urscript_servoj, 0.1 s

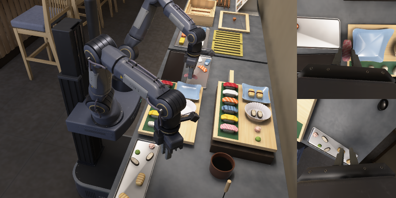R joints -5 14 -36 76 -9 82 -70, 412 -460 1031, 1 0 -100, 64 -77 0, 16. L joints 2 22 25 101 -30 70 31, 428 141 950, 0 0 -100, -8 -100 0, 25. Torso joints 435. Base. Camera 477 -1025 1753, -17 74 -65, 97 25 2
servoj([-0.0817, 0.2380, -0.6305, 1.3348, -0.1585, 1.4308, -1.2143]) # right
rq_move(219) # right
servoj([0.0298, 0.3851, 0.4437, 1.7582, -0.5200, 1.2201, 0.5404]) # left
rq_move(197) # left
set_torso([0.435])
set_base([0.000, 0.000, 0.0000])

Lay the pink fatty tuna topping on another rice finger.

servoj([-0.0817, 0.2381, -0.6304, 1.3330, -0.1581, 1.4325, -1.2145]) # right
servoj([-0.0971, 0.4226, 0.4713, 1.7624, -0.5202, 1.2354, 0.7129]) # left
rq_move(199) # left
set_base([0.000, 0.000, 0.0001])
